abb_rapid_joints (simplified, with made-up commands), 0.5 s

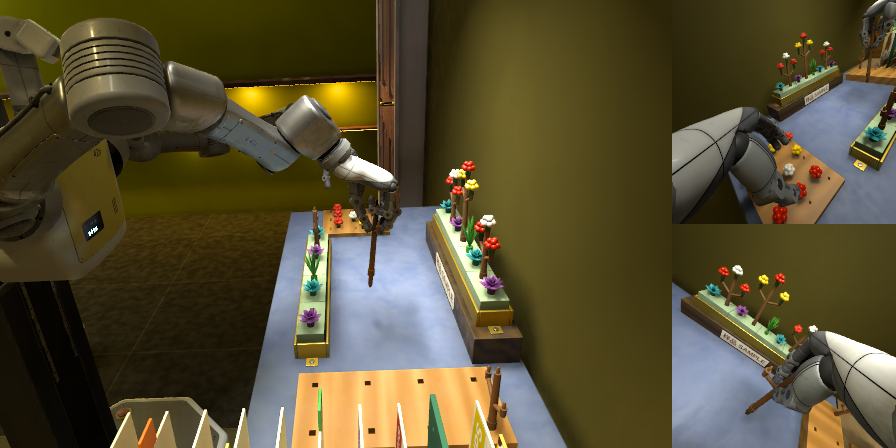R joints 116 52 -113 112 67 -54 95, 699 -99 201, 3 -1 -100, 100 -1 3, 4, tips 17 38 134, 26 58 136, 7 59 136, -11 45 65. L joints 29 69 -13 103 96 -64 9, 632 378 111, -9 -42 -90, -91 40 -9, 62, tips 12 -12 134, 25 -89 136, 7 -90 135, -11 -44 71. Torso joints 629. Base. Camera 640 -918 586, -2 91 -42, 100 0 -5
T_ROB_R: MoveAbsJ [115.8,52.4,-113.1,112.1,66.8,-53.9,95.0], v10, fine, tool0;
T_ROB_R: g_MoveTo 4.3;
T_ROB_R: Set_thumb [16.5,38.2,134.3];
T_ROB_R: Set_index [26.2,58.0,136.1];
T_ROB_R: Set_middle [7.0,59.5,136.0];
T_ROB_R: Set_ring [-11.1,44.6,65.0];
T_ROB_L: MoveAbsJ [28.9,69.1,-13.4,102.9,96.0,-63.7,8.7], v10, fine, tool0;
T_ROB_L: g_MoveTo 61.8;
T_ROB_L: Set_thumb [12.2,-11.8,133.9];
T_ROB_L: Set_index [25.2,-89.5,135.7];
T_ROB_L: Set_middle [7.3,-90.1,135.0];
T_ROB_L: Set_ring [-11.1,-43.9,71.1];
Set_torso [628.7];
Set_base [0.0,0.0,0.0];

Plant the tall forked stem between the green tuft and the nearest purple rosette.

T_ROB_R: MoveAbsJ [119.6,45.0,-109.5,122.8,65.1,-62.6,111.8], v300, fine, tool0;
T_ROB_R: g_MoveTo 0.0;
T_ROB_R: Set_thumb [17.2,43.6,132.7];
T_ROB_R: Set_index [25.1,55.6,134.7];
T_ROB_R: Set_middle [6.7,56.0,134.5];
T_ROB_R: Set_ring [-11.1,44.1,65.3];
T_ROB_L: MoveAbsJ [28.9,69.1,-13.4,103.0,95.9,-63.7,8.8], v10, fine, tool0;
T_ROB_L: g_MoveTo 61.9;
T_ROB_L: Set_thumb [12.6,-11.9,133.9];
T_ROB_L: Set_ring [-11.2,-44.1,70.8];
Set_base [-0.1,0.1,0.0];
